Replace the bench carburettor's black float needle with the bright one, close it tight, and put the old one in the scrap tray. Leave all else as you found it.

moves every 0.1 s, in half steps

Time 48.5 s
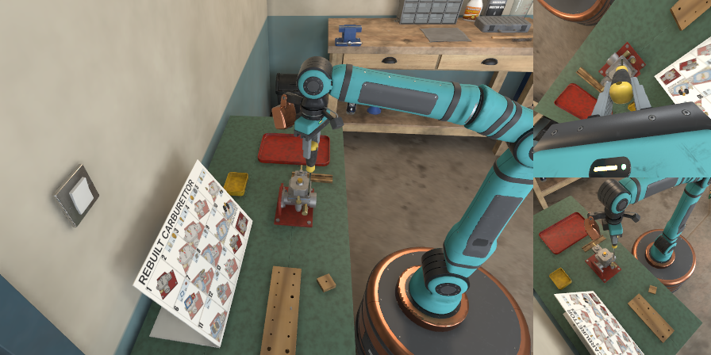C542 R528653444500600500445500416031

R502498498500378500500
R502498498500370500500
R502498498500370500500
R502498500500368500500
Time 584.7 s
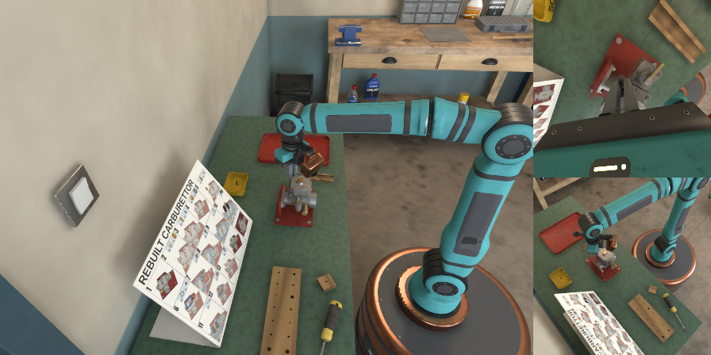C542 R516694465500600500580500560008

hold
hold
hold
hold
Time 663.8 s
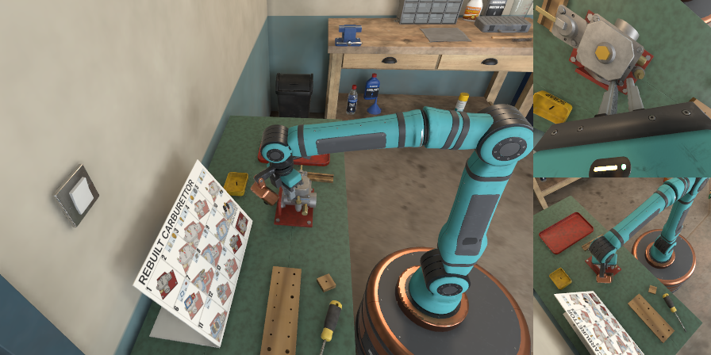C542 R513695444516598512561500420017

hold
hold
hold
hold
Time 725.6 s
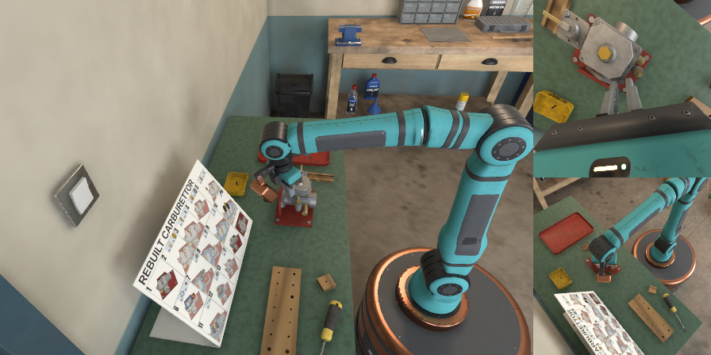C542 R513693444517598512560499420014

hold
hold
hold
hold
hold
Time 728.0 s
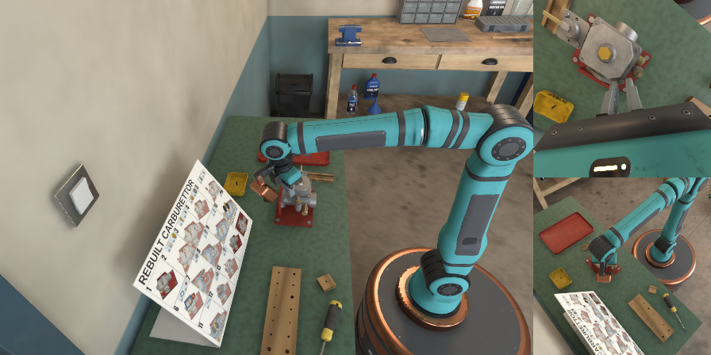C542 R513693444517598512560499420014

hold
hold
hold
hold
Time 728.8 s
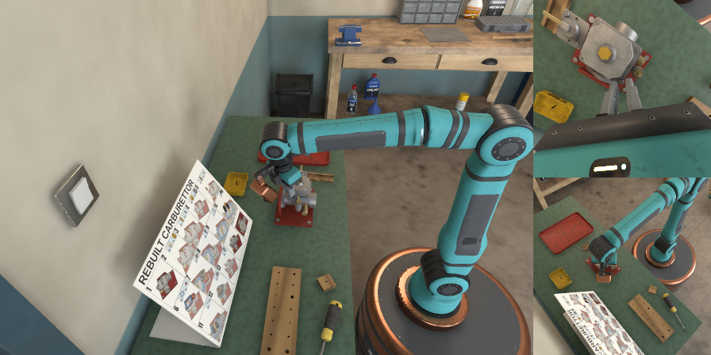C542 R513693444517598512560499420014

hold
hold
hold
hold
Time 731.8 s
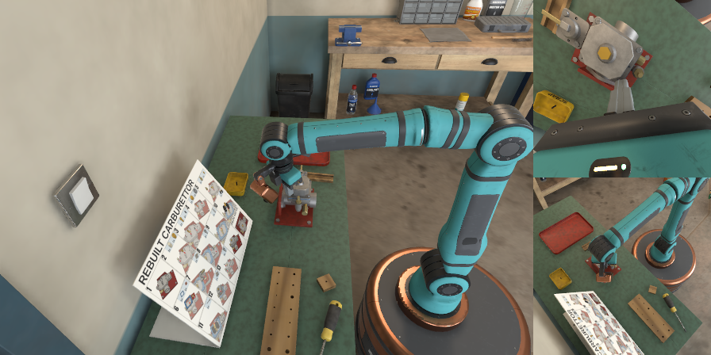C542 R513693444517598512560500420000

R502504500
hold
hold
R502500500
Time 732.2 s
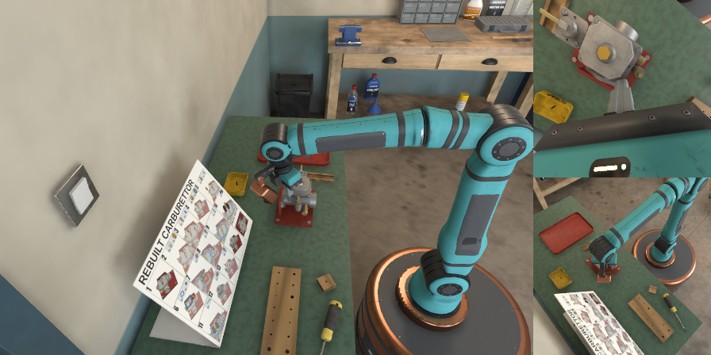C542 R513694444517598512560500420000

hold
hold
hold
hold
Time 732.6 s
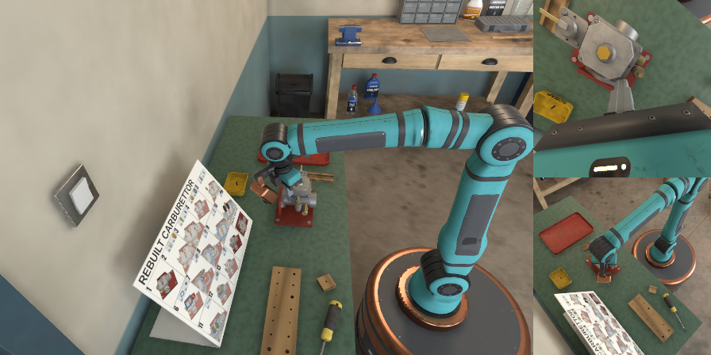C542 R513694444517598512560500420000

hold
hold
hold
hold
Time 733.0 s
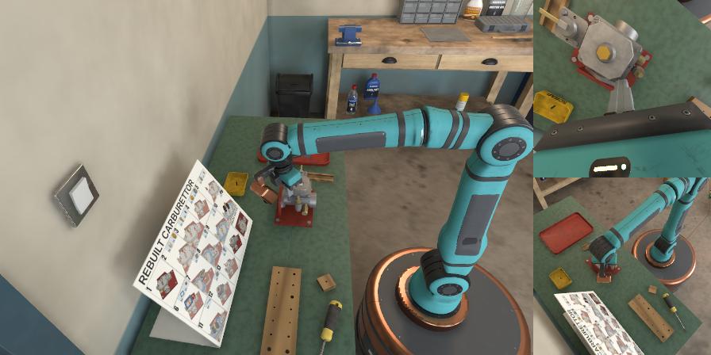C542 R513694444517598512560500420000

hold
hold
hold
hold
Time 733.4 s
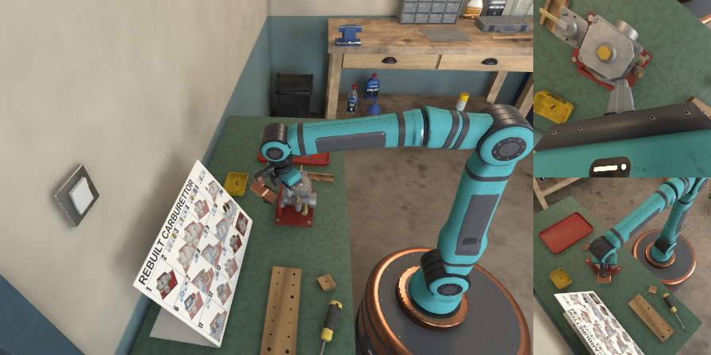C542 R513694444517598512560500420000

hold
hold
hold
hold
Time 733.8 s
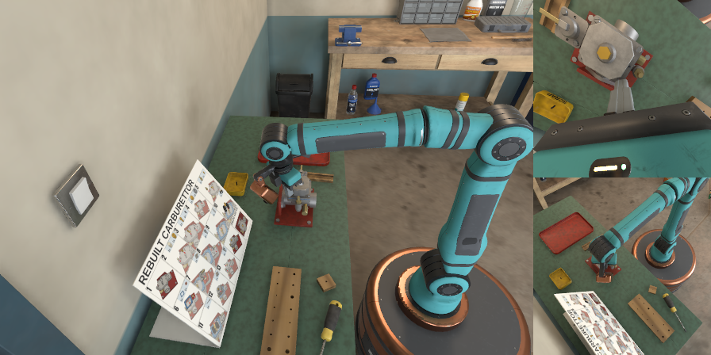C542 R513694444517598512560500420000

hold
R504496500
R504494500500500500514
hold
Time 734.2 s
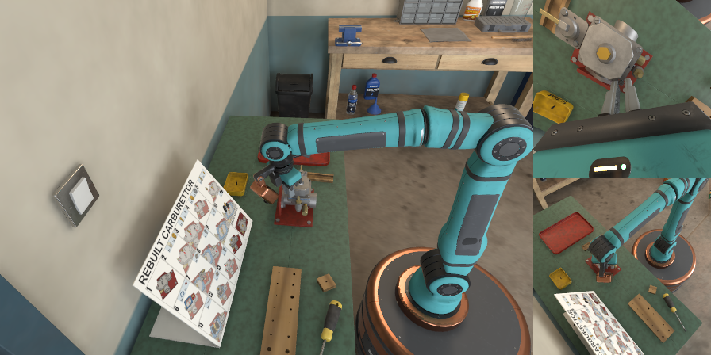C542 R513694444517598512560500420014

R502494502
hold
hold
hold
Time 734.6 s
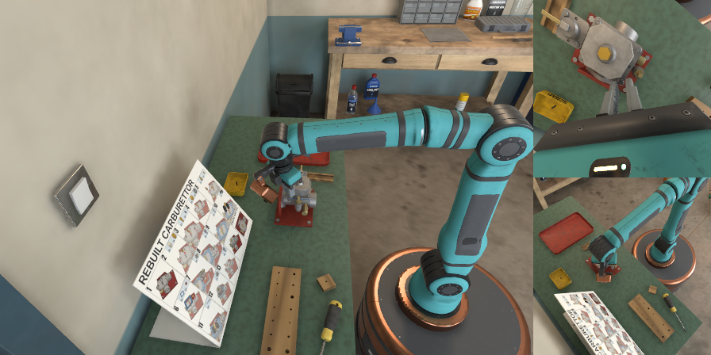C542 R513693444517598512560500420014

hold
hold
hold
hold
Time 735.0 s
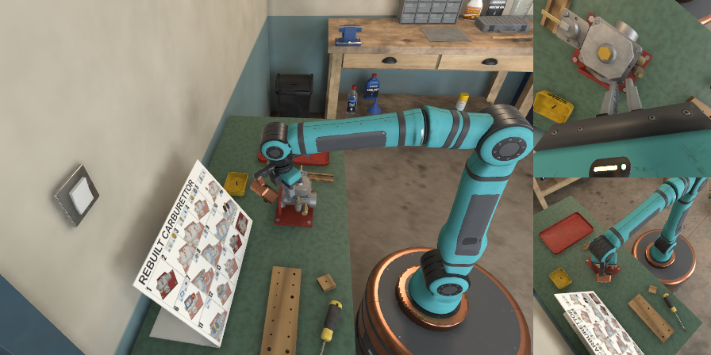C542 R513693444517598512560500420014

hold
hold
hold
hold
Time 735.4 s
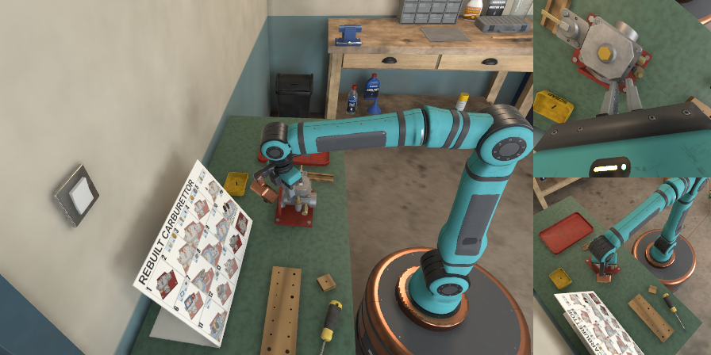C542 R513693444517598512560500420014

hold
hold
hold
hold
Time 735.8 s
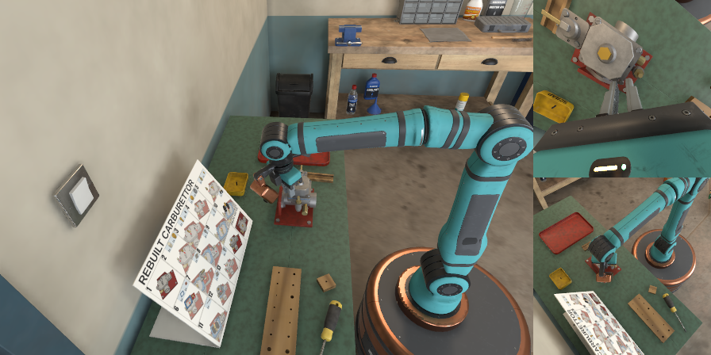C542 R513693444517598512560500420014

hold
hold
hold
hold
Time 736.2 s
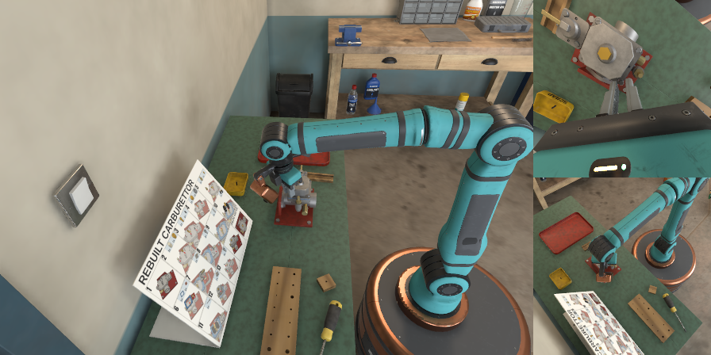C542 R513693444517598512560500420014

hold
hold
R502478500496500504500
R503456506493498509500
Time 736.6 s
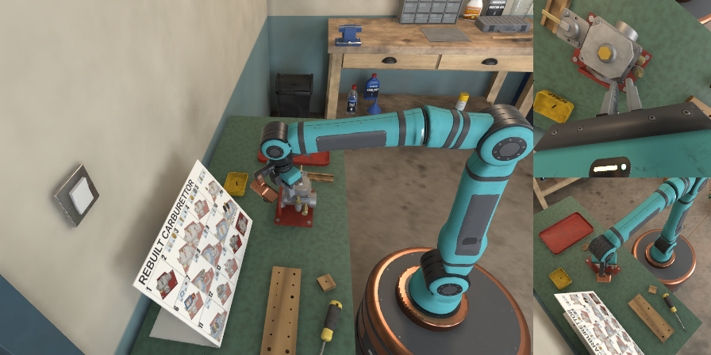C542 R513692444516598511560499420014

R509440529486488518500
R515442561478474524500
R521460598471460531500
R525480620467450532504
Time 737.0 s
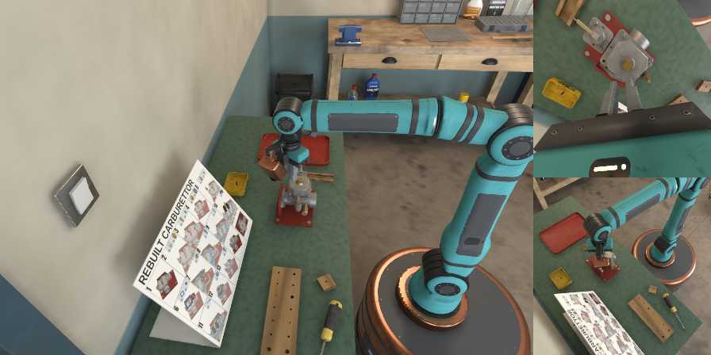C542 R515683455500600499573499431014

R528496632463446530500
R528502634461446528500
R528514632458448525500
R528542626460448520500
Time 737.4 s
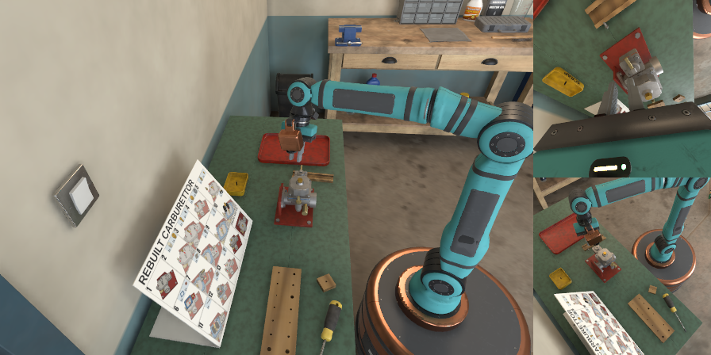C542 R520684478488596473591499458018

R526576610463454516500
R521606582471464511500
R513614545481476506500
R505604510
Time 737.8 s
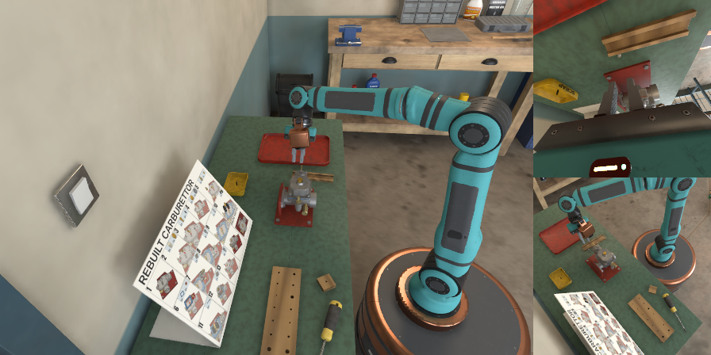C542 R523700492489589455597500477018

R500586484498494500500
R499566476
R500546478
R501524486
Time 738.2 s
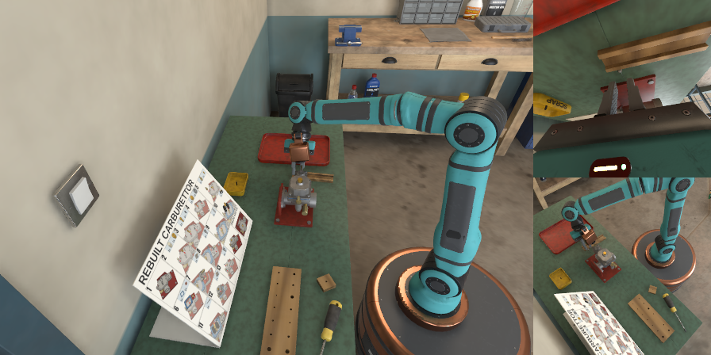C542 R523714489490588454598500480018

hold
R502498496500500500500
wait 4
R500498498
hold
hold
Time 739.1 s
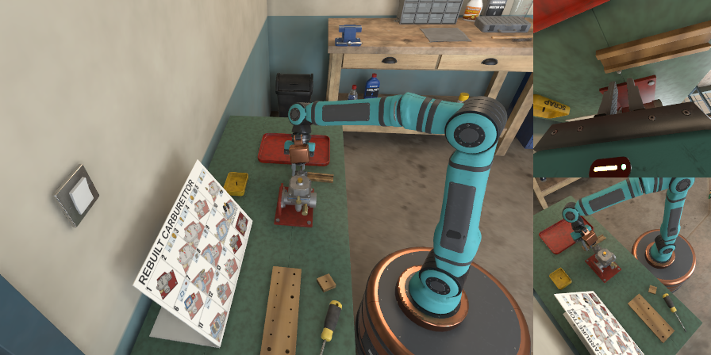C542 R523714488490588454598500480018

R500496498
hold
hold
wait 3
R502514496
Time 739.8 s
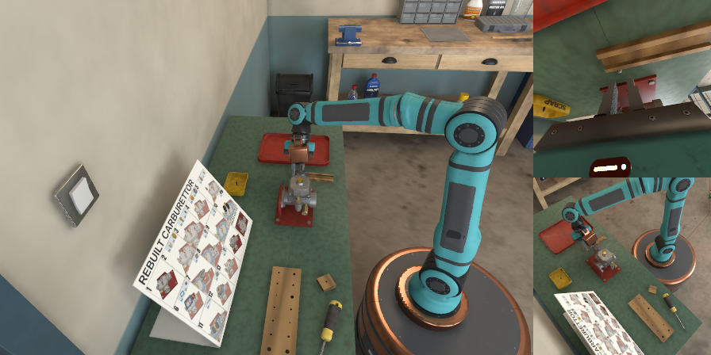C542 R522714488490588454598500480018

R502528496
R502532498
R502524504
R503512510
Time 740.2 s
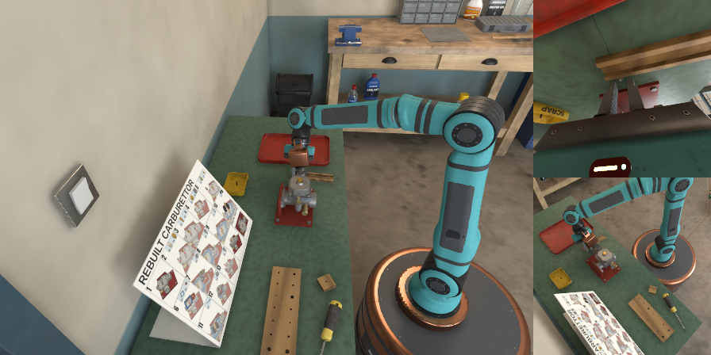C542 R522719488490588454598500480018

R503508514
R504506518
R506506517
R506506517
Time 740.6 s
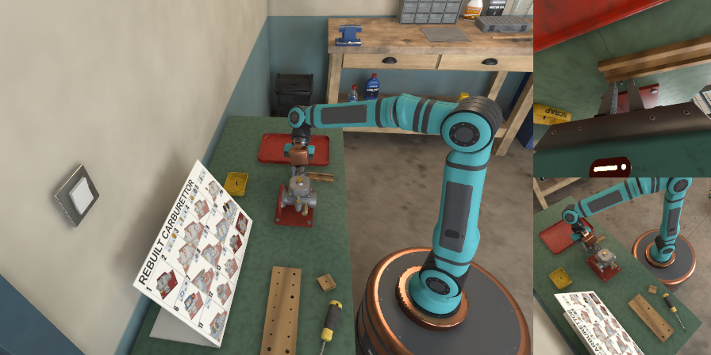C542 R523719490491588453598499479018

R506504515
R502496504
R499488490
R498476478
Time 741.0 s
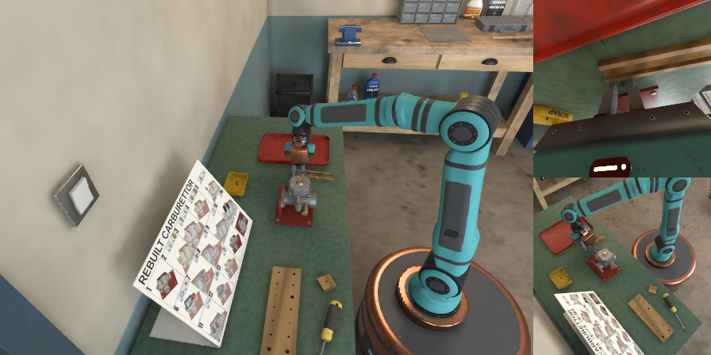C542 R523719492491588453598499479018

R497468476
R498474484
hold
hold
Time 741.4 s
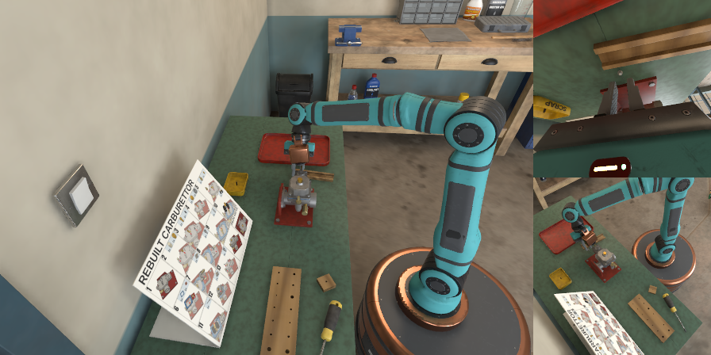C542 R523715489490588454598500479018

R502498498
hold
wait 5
R499500492500500500482
R499502488
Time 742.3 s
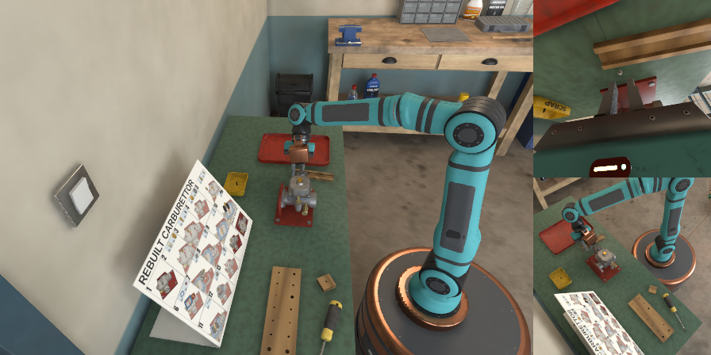C542 R522715489490588454598500480014

R499510486
R499514490
R500514498
R503508506
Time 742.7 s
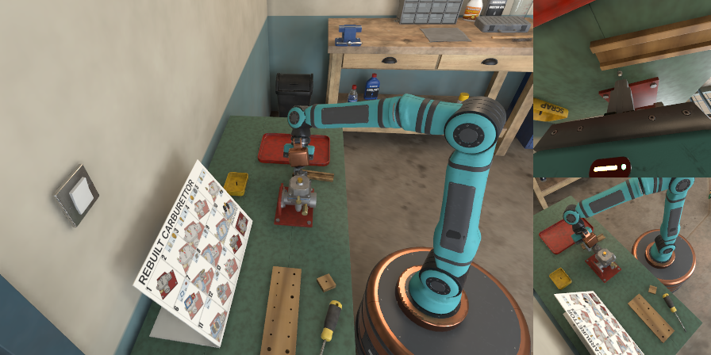C542 R522717487490588454598500480000

R505502510
R505498512
R503494508
R500490504500500500516
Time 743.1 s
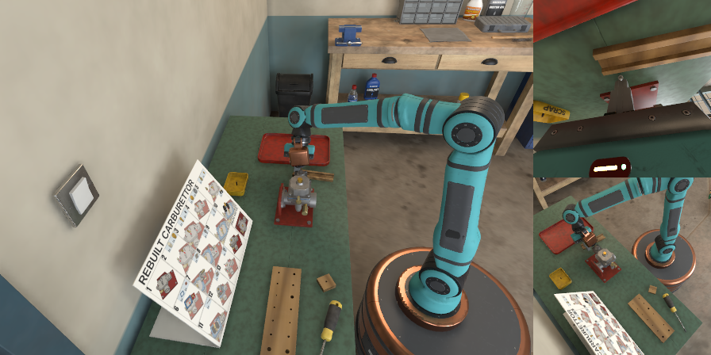C542 R523718489490588454598500479000

R500482498
R499478492
R501480492
hold
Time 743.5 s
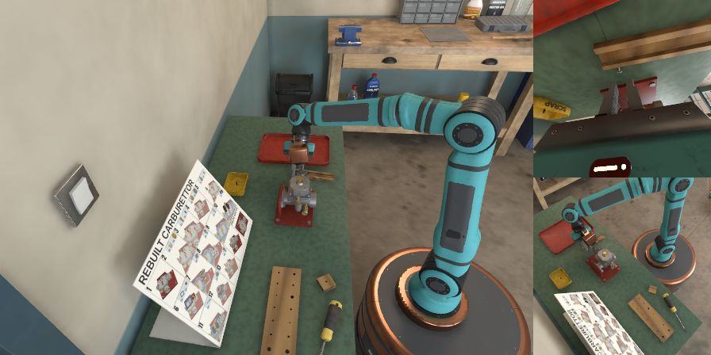C542 R522715488491588454598500480016

hold
hold
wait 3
R500504500506504499500
R500510504510508497500
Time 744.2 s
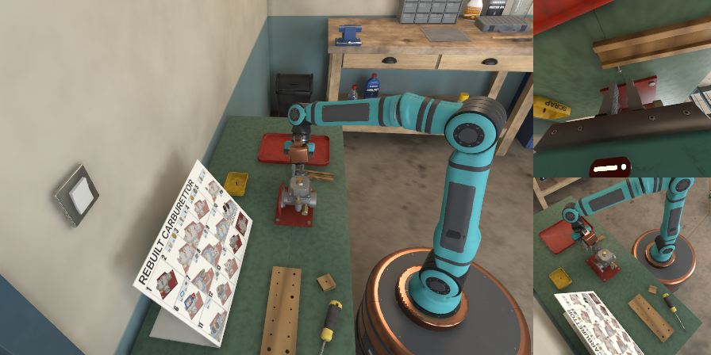C542 R522715489490589455598500478016

R500518504516512496500
R503522506516512496500
R502520502514510497500
R502516502
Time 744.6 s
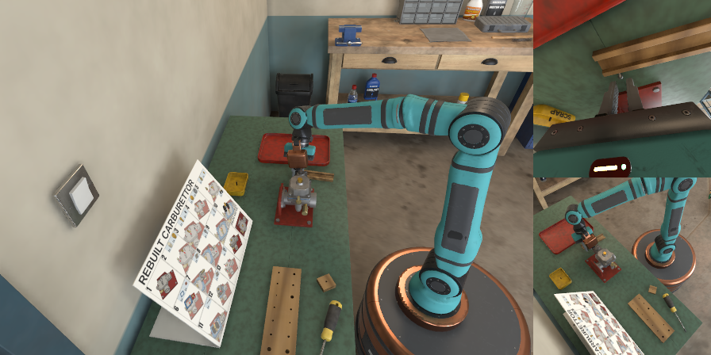C542 R522718489490592462596500472016

R502516500
R500518498
hold
R500518498504500502497
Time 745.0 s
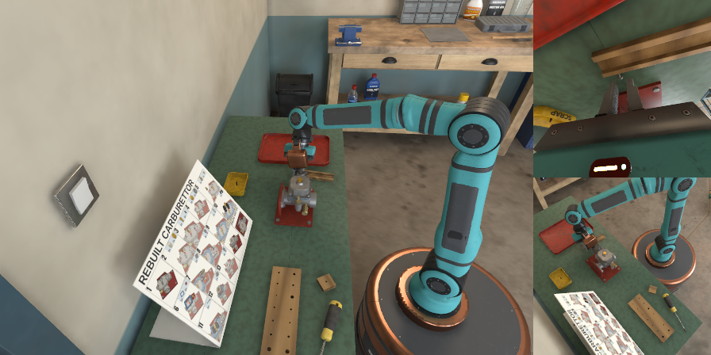C542 R522718489490592462596499472015

R500516500506500501496
R500516500506500499500
R502516500506500499497
hold
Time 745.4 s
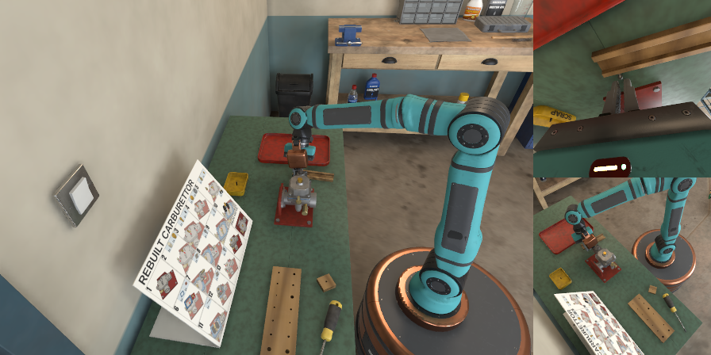C542 R522718489489592461596499472008

R502516500506500499497
hold
hold
R500516500
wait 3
R502506502506500499516
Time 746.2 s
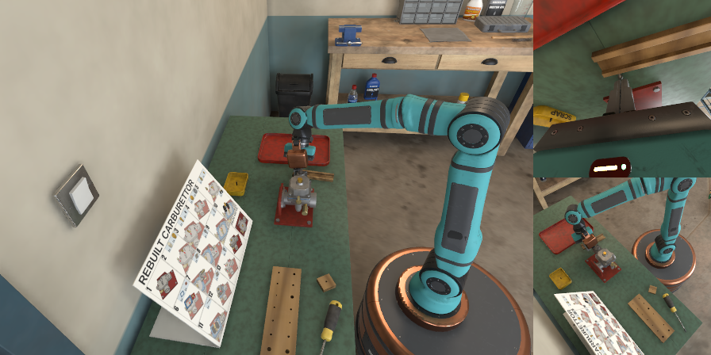C542 R522718489489592461596499472000

R502494502
R502484504
R502476504
R502476502
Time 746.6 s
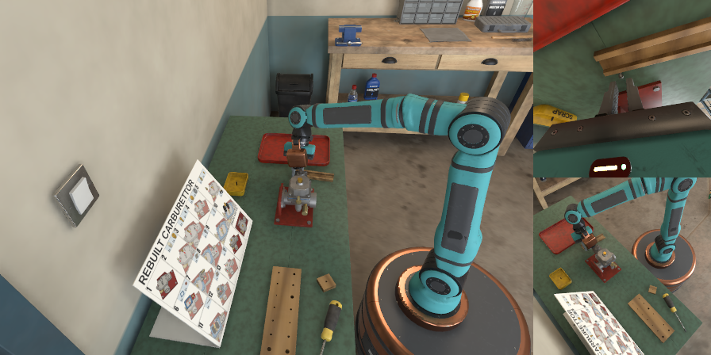C542 R522717490490592463596499472016

hold
hold
hold
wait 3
R502500498490502503500
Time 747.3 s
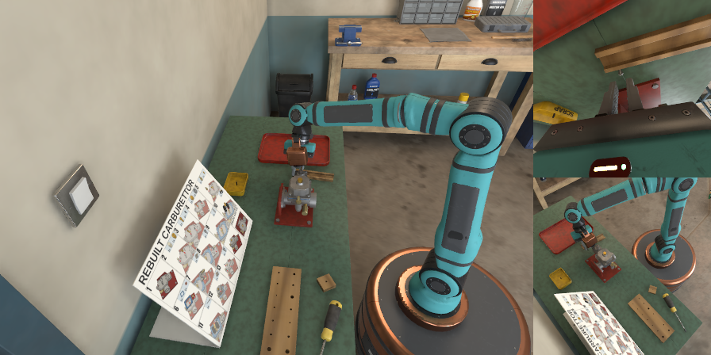C542 R522715490490593463596500472016

R502502496481502506500
R502506496471504509500
R499510494469504511500
R499514494477502509500
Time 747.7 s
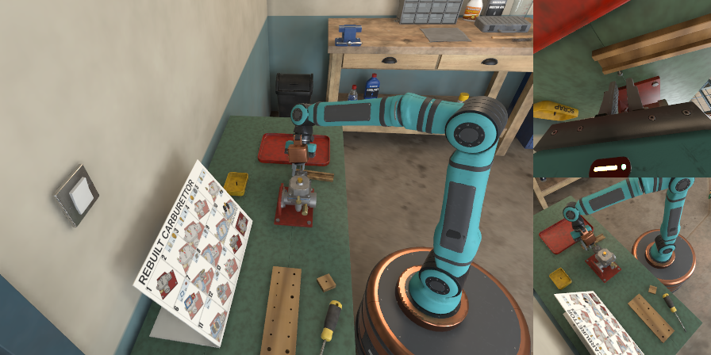C542 R522716490485586451595500470016

R502518496
R502518496496500500500
R502514498
hold
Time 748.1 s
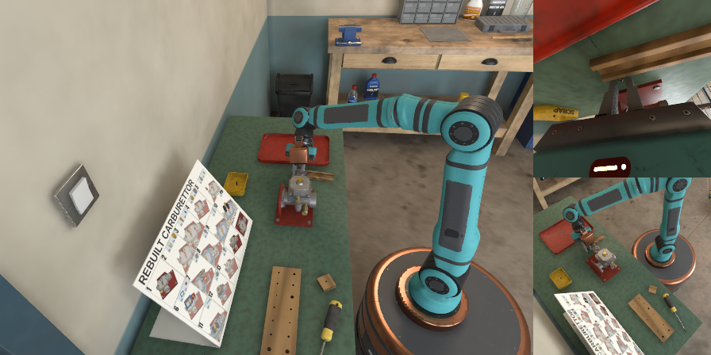C542 R522720489483583446595500469016

hold
hold
R502498498500500500497
hold
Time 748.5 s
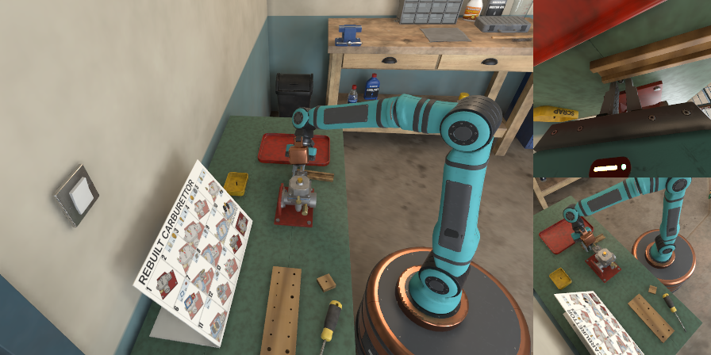C542 R522720489483583446595500469013

R500498498500500500497
R500498500
R500498500500500500497
hold
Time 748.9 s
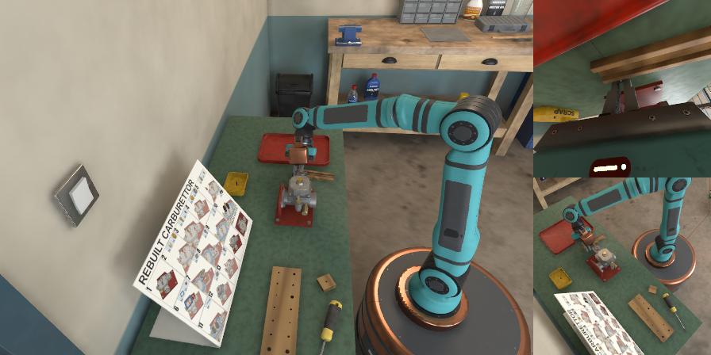C542 R522720490483583446595499469008

R502498498
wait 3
R502492498
R502484496
R502472496
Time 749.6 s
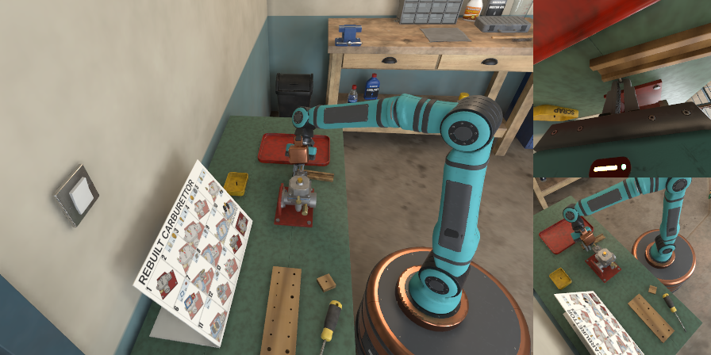C542 R522719489483583446595499469008

R500462496
R500440504
R501420508500504500500
R498402502496520502500
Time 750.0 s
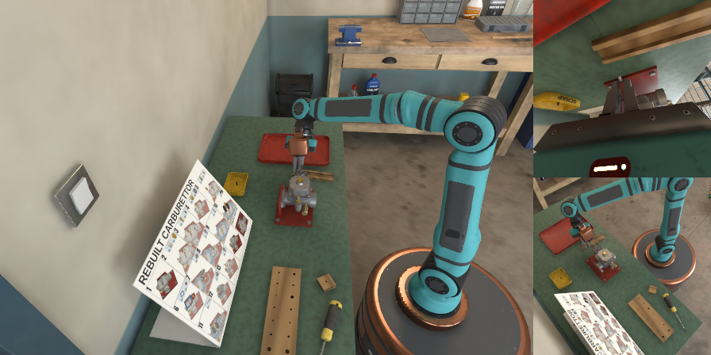C542 R522708490483583447595499468008

R490398485492542505500
R481408458489576509500
R473420436485604514500
R472428425484624518500
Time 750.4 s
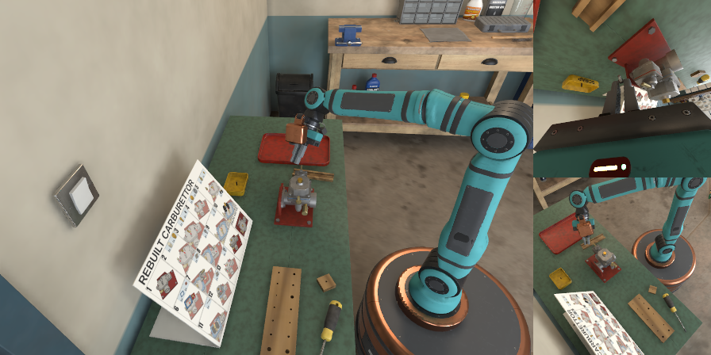C542 R519693483455578456571500429008

R474432426484628522500
R481442438490612523500
R487454449496592521500
R492464459500576516500
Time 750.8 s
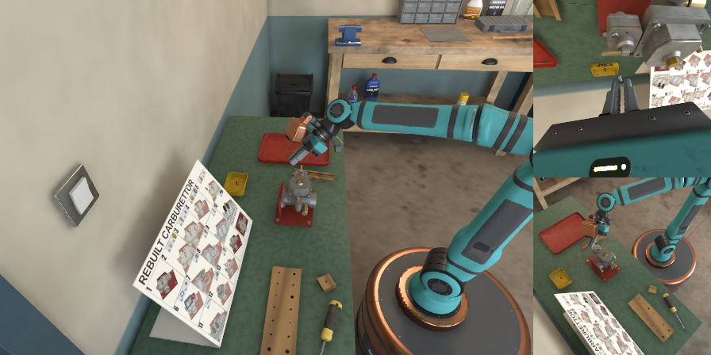C542 R515684473428569490514500401008

R492468465499568514500
R497470468501558514500
R497474472503548512500
R499476474503540510500
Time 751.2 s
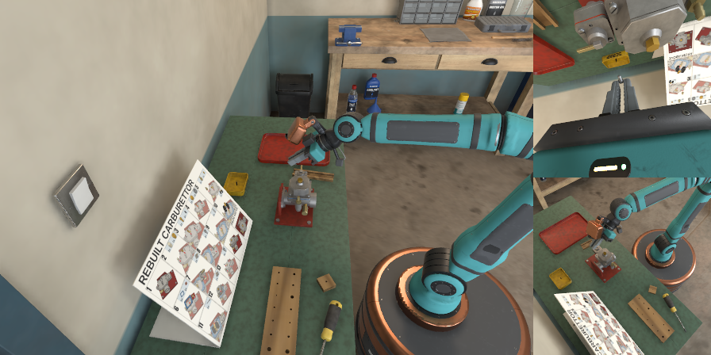C542 R514679468425564516479500402008

R497478476503538508500
R499478476503540508500
R499478476503540508500
R502484478505540512500
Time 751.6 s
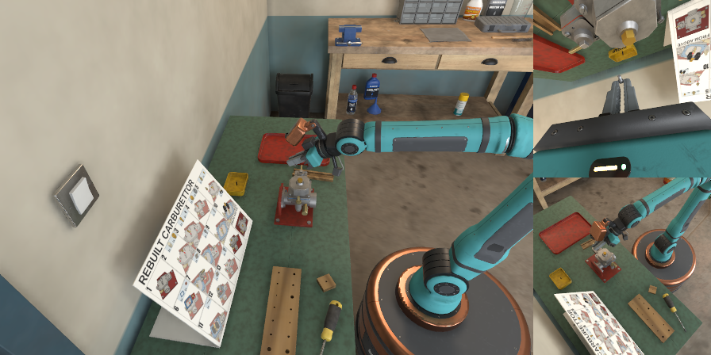C542 R514676463428560534457500410008

R506494477507538513500
R507502475510536515500
R508510477510528517500
R506520483510518517500
